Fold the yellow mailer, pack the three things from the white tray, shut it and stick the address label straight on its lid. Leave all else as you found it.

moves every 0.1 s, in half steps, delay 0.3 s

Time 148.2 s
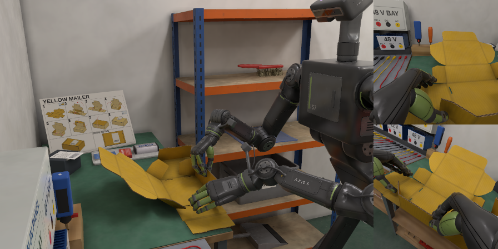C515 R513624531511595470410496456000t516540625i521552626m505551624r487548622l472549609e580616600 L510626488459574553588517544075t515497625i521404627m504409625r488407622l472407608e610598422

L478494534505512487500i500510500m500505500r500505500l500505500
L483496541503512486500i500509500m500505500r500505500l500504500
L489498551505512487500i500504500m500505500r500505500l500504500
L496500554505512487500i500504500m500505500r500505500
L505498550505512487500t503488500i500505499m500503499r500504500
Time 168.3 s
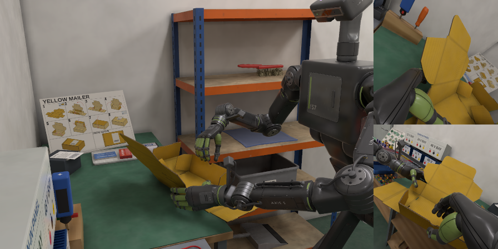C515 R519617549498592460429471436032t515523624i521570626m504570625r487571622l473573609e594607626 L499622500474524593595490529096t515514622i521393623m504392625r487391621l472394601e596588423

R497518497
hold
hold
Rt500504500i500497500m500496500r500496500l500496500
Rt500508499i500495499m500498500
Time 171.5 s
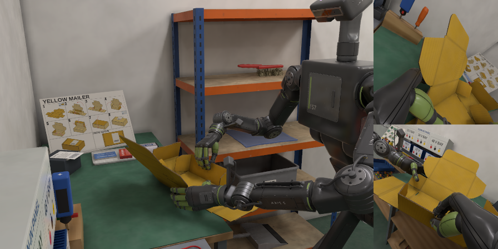C515 R517625548499592461429472435000t516544622i521556625m504555624r488554621l473554609e594609624 L499622500474524593595490529096t515514622i521393623m504392625r487391621l472394601e596588423

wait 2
R499498494503502497500 L498498518502504500500
R496498489503506495500 L494498517502506500500e440430503
R494498489503506497500 L486498487500504500500e434402500
R492496482505508495500t503532481i499476488 L477498466498506500500e445416508
R491496476506512493500 L473498472498510500500e454442523
R488496471506514491500 L471500481498512500500
R486496468506514491500 L467498483500514500500
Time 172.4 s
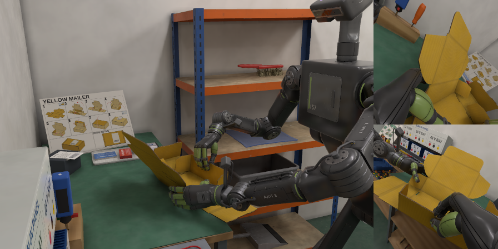C515 R516625546500593463427475437000t516544622i521556625m504555624r488553621l473554609e592610622 L497622501476523594596490526096t515514622i521393623m504392625r487391621l472394601e586576423

R484496468506516491500 L467498485500514500500
R484498470506516489500 L466498486500514500500e470504551
R484498472506514489500 L468498487500514498500e481520549
R485496474506512491500 L472500488500512498500e485530552
R489496477504510493500 L476500489500508500500e484534556
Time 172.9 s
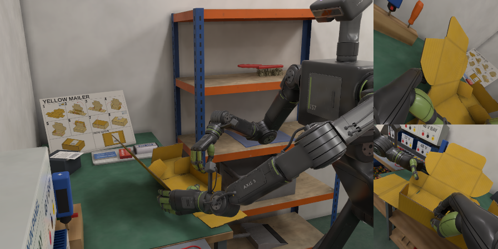C515 R513624538504594467417485446000t516544622i520556625m504555624r488553621l473554609e584612612 L488622495488524596599491514096t515514622i521393623m504392625r487391621l472394601e575565433

R492498482503510495500i499475487r500497499 L481498492500508500500e494538558
R496498489503506497500 L491494496
hold
hold
hold
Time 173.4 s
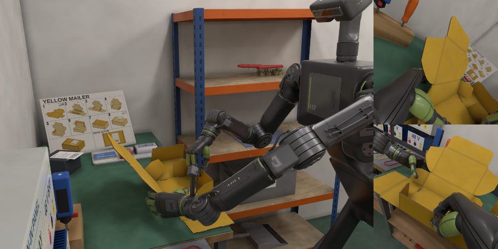C515 R509624532508595471411494455000t516544622i520556625m504555624r488553621l473554609e578613603 L481622492500524597599490503096t515514622i521393623m504392625r487391621l472394601e570572447

hold
hold
L503498497
hold
hold
hold
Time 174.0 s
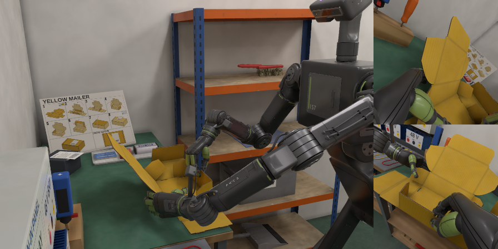C515 R508624531508595471411495456000t516544622i522556625m504555624r488553621l473554609e577613603 L480622492500524597599490503096t515514622i521393623m504392625r487391621l472394601e570573448

L513496505500494498500t500502499i500498499m500498499r500498499l500498498
L526492512500486498500
L534486514500484498500t500504498i500495498m500496498r500496498l500496497e527468422
L537486516501482496500i500496498m500497498l500497498e533490432
L538488521501480494500t500504497i500495497m500496497r500496498l499494496e542510440
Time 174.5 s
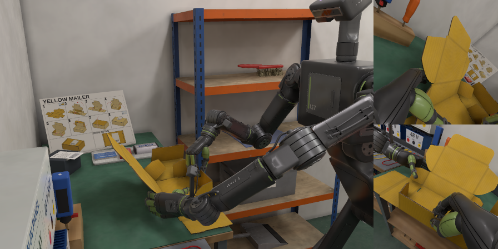C515 R508624532509595471411495456000t516544622i522556625m504555624r488553621l473554609e577613603 L482622493495524597599489508096t515515622i521391622m504391624r487390620l472394601e572569441

L534492522501482496500l500496497
L529494519501486496500t500503498i500496497m500497498r500497498l500496497
Rt502531481i498475486r501496499 L528498520501488496500l500497498
L528496520500488498500t500503499i500497498m500497499r500498498l500497497
L530496523500488498500
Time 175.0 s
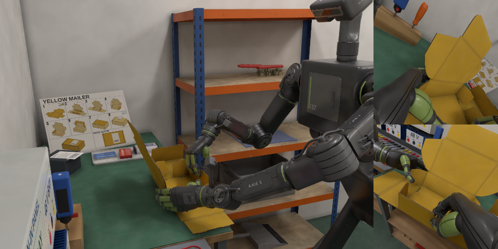C515 R508624531508595471411495456000t516544622i522556625m504555624r488553621l473554609e577613603 L490620497480523595596485524096t515519619i521385619m504386621r487385618l472389598e581571427

L525494509500486498500
L515496499500490498500i501501501
L505496497
Li501502502
Li500503502
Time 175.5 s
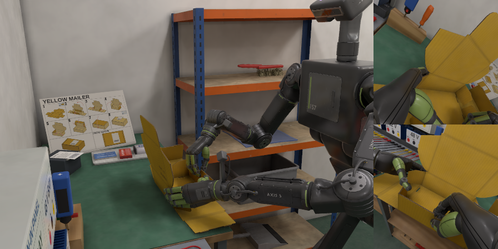C515 R509624531509595471411495455000t515543622i520555625m504554624r488553622l473554609e577613603 L496620501470524592592482535096t516522618i521381616m504383620r487383616l473389597e597592426

hold
Li500504502
Li500503501
R498498498 L502500500499500504500i500503501
R495498497500502500500 L502506500498500508500
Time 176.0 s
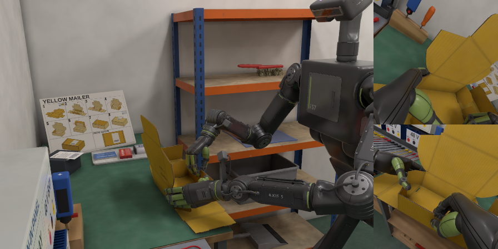C515 R508624531509595471411495455000t515543622i520555624m504554624r488553622l473554609e577613603 L496620500469524592592481535096t516523617i521382618m504383620r487383616l473389597e598594426

R493498496500504500500 L502508502496500509500
R495498497 L503506503496500509500
R497498497 L505504503
hold
Lt499500500i500503501
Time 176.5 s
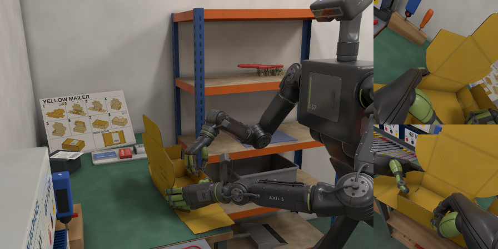C515 R507624531508595471410495457000t515543622i520555624m504554624r488553622l473554609e576613602 L496621500468524592593487536096t515523617i521384618m504383620r487383616l473389597e599596428

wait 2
L504502501500500502500i499502501
L504506501
L503506503498500502500
Lt497500499
Rt504532482r500495498
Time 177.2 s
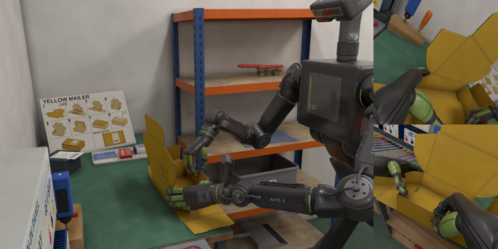C515 R507624531508595471410495457000t515543622i520555624m504554624r488553622l473554609e576613601 L496622500467524591593489536096t516523618i522384618m504383620r487383616l473389597e600597428

Lt495500499
Rt503527486i499480490m501493497 L504502501t494500500
Rt501512495i500491497m500497499r501498499
Rt500499500i499501500m500501500r501501500l500501500
Rt500498500i499502500m499502500r500503500l500503500 Li499502502
Ri499502500m500502500r500502500 Lt494500500
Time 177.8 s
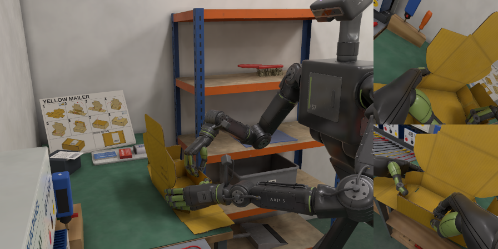C515 R507624531508595471410495457000t515543622i521555624m504554624r487553622l473554609e576613601 L496622500467525591593490536096t518523617i521384618m504383620r487383616l473389597e600597429

hold
Rt500498500i500503500m500503500r500504500l500503500
Rt500492500i500505500m500505500r500509500l500507500 L503504503t494499500
Rt500490501m500506500l500507500
Ri501504501m500504501r500505500l500506500 Li500503501
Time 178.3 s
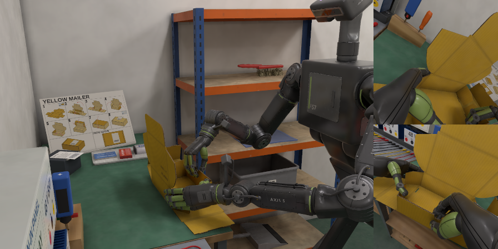C515 R507624530508595471410495457002t515540623i520557625m504557624r488556622l473557609e576613601 L496622500467525591593490536096t516523617i521383618m504383620r487383616l473389597e600597429

Rt500497501 Lt494498499i500503500
Rm500501501 Ll499497498
Rt500500501 Lt493498499
L504504501500500502500t494499500
Li500500501
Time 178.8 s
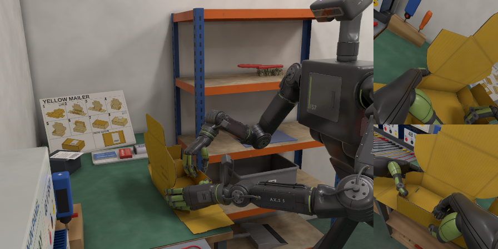C515 R506624530508595471410495457018t515530624i521563625m504563625r488564622l473565609e576613601 L496622500467524591593490536096t516523617i521385619m504383620r487383616l473389597e600597429

Lt496499501i500499500m500502501r500505503l500505504
Lt498496502i500501500m500503501
R502496500
R504476501 Lm500502501r500501500l500503502
R503450503 Lt497499501
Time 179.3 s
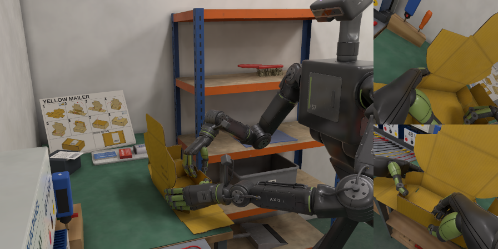C515 R507624531508595471410495457018t515530625i521563626m504563625r488564622l473566609e576613601 L496622500467524591593489536096t517522617i521384618m504384620r487385617l472388597e600597429

R506430510 Li500499500
R509424523t500499500i500501500m500501500r500501500l499501500 Lt497501500r500499500
R502428537496498507500
R491438551492496519500i500502500m500502500l500502500 Lt497500500i500501501l500501501
R482460553490496527500t500499500r500501500 Lr500501500
